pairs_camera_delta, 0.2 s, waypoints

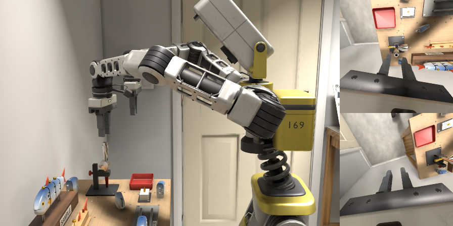R -143 -7 1385, 1 98 19, -10 19 -98, 24. L -220 63 1177, 1 98 20, -29 19 -94, 29. Base. Camera 1360, -1 -98 -19

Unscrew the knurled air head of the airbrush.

L: position x=+0 y=+4 z=+1 rotation rx=+0.0 ry=+1.5 rz=+0.3
